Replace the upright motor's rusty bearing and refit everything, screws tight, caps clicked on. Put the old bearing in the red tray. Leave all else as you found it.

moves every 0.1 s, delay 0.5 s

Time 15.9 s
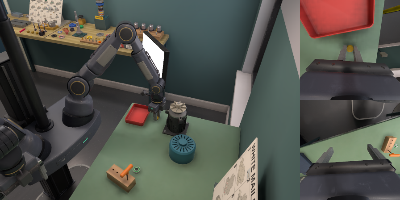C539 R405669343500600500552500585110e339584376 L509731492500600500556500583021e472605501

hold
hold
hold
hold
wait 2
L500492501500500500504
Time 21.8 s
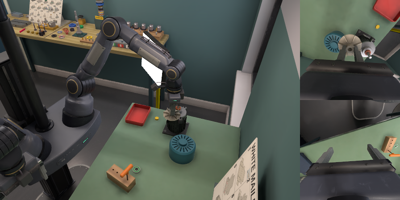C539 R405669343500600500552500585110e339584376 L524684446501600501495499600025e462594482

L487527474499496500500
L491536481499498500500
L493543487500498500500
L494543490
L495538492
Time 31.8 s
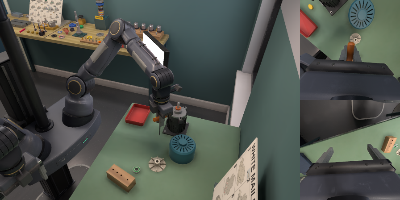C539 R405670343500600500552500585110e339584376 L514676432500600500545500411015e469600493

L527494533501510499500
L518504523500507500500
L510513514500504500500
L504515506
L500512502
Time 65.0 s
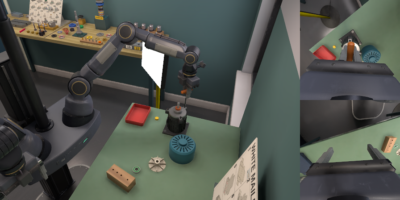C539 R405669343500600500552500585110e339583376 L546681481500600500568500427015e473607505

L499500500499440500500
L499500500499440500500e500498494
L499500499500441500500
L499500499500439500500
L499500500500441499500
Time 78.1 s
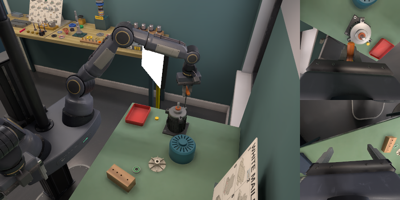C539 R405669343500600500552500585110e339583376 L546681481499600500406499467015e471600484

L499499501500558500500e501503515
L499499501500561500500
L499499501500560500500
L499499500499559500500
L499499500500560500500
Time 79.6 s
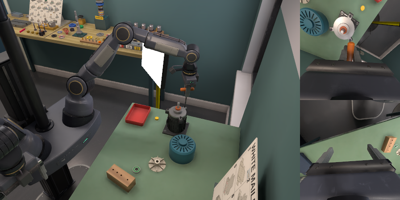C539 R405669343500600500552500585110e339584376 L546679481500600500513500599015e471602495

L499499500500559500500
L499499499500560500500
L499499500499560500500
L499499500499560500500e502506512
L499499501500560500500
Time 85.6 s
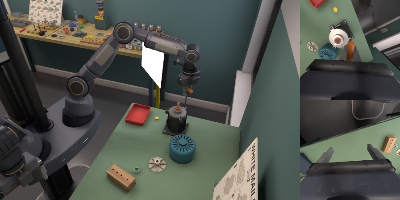C539 R405669343500600500552500585110e339584376 L546679481500600500591500541015e472604499

L499499500500559499500
L499499500500560499500
L499499500500555500500
L499503500500535500500
L499506501500514500500
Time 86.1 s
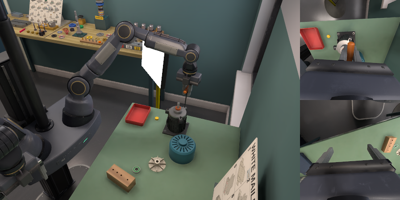C539 R405669343500600500552500585110e339583376 L546679481499600500584500445015e472605503

L498504500
L499502500
hold
hold
L499500500500476500500
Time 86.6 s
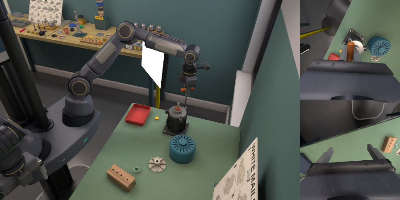C539 R405669343500600500552500585110e339583376 L546680481500600500512500401015e473608506

L499500500500453500500
L499500500500444500500
L499500500500444500500
L499500500500442500500e499498495
L499500499500443499500
L499500500500443499500
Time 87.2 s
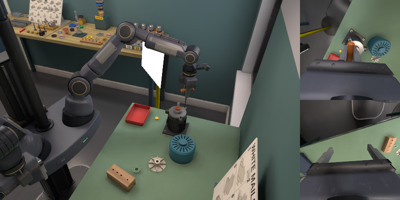C539 R405669343500600500552500585110e339583376 L546681481500600500534500406015e473607505

L499500500500443500500
L500500500500443500500
L500500500500444500500
L499500500500444499500
L499500500500443499500
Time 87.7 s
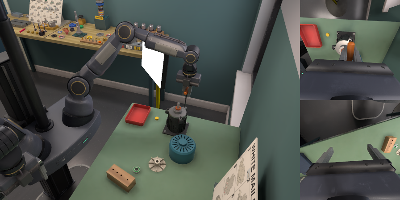C539 R405669343500600500552500585110e339584376 L546681481500600500598500482015e472605501

L500500500500443499500
L500500500500444499500
L500500500500443499500
L500500500500442499500
L500500500500444499500
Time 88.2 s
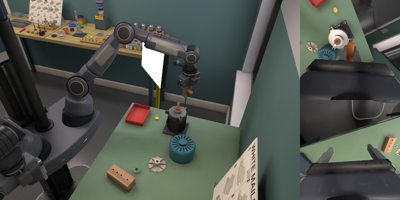C539 R405669343500600500552500585110e339583376 L546681481500600500564500576015e472603496

L500500500500444499500
L500500500500444499500
L500500500500443499500
L500500500500443499500e499499494
L500501500500443499500
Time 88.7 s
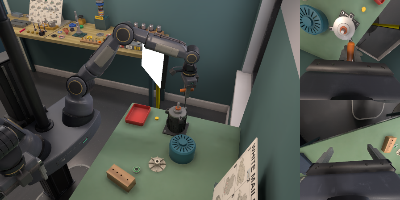C539 R405669343500600500552500585110e339584376 L546680481499600500465499594015e471602491

L500501500500444499500
L499501501500444499500
L499501500500443499500
L499501500500444500500
L499501500500443500500
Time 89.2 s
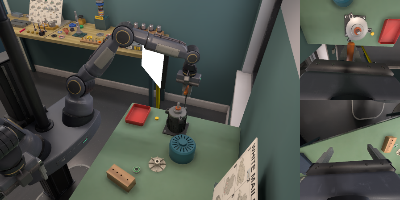C539 R405670343500600500552500585110e339584376 L546680481499600500404499528015e471601487

L499500500500447500500
L499500500500467500500
hold
L499500500500498500500
hold
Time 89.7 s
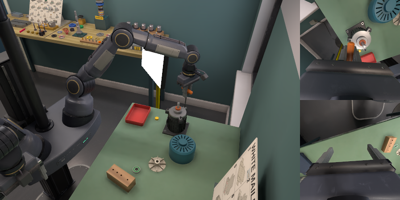C539 R405669343500600500552500585110e339584376 L546680481500600500436500423015e471600481

hold
L499496500
L499492500500504500500
L498490501500525500500
L496492503500547500500
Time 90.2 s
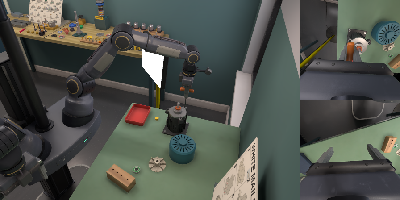C539 R405669343500600500552500585110e339584376 L546680481500600500471500404015e471600479

L493496506500557500500
L491498508499561500500
L488499508499561500500
L485499508500561500500
L482499506500560500500
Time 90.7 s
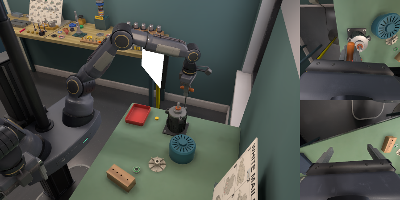C539 R405669343500600500552500585110e339584376 L546678482500600500440500420015e470599481

L480499504500559500500
L479499501500561500500
L478499498500561500500
L479499495500561500500
L481499492500559500500
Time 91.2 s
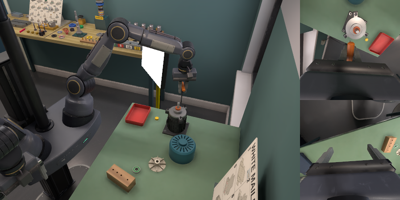C539 R405669343500600500552500585110e339584376 L539677485500600500402500518015e464596490

L484499489500560501500
L487499488500561501500
L490499489500559500500
L492499490499560500500
L494499492499560500500
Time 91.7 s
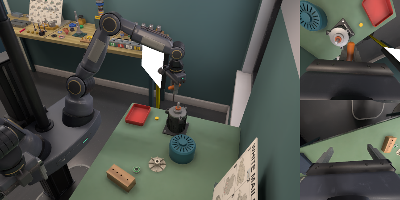C539 R405669343500600500552500585110e339584376 L529677484500600500473500596015e456591497

L496499495500559500500
L498499497500561500500
L499499499500559500500
L499501500500559500500
L499502501500560499500e502503509
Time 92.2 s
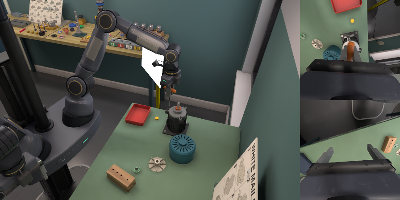C539 R405669343500600500552500585110e339584376 L524677478500600500575500566015e454591500

L499503501499560500500
L499503501500559500500
L499503500500561500500
L498502500500557500500
L499501500500535500500
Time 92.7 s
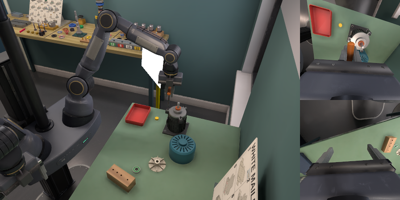C539 R405669343500600500552500585110e339584376 L524678477500600500592500461015e455592503

L499499500
L499499500499502500500
hold
hold
L499500501501500499500
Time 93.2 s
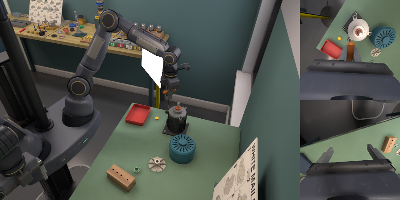C539 R405669343500600500552500585110e339583376 L523680477500600500523500403015e456593506

L499501501
L499503500
L499505500
hold
hold
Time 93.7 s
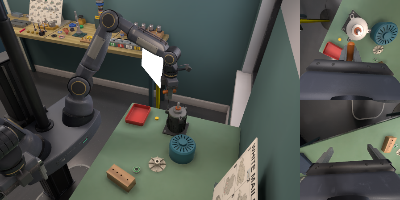C539 R405669343500600500552500585110e339583376 L524680477500600500518500402015e456594506

L499500501500476500500
L499500501500451500500
L499500500500441500500
L499500500500441500500
L499500500500441500500
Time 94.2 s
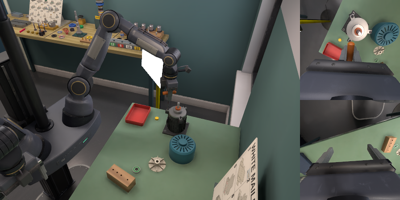C539 R405669343500600500552500585110e339583376 L523681477500600500518500402015e457594506

L499500500500439500500
L499500500500440500500
L499500500500441500500
L499500500500440500500
L499500500500441500500
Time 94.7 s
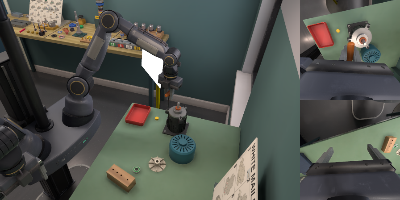C539 R405669343500600500552500585110e339583376 L523681477500600500593500464015e456592503

L499500500500440499500
L499500500500440499500
L500500500500441500500
L500500500500440500500
L500500500500440499500
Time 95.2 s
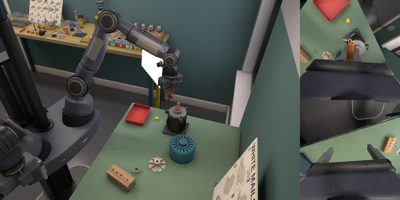C539 R405669343500600500552500585110e339583376 L523681477499600500574500567015e455591499

L500500500500440499500
L500500500500440499500
L500500500500441499500e499499497
L500500500500441499500
L500500501500441499500
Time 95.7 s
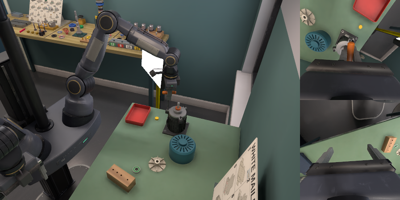C539 R405669343500600500552500585110e339583376 L523681477499600500473500596015e455590495

L500500500500439499500
L500500500500440499500
L500500500500440499500
L499500501500444499500
L499496501500464499500
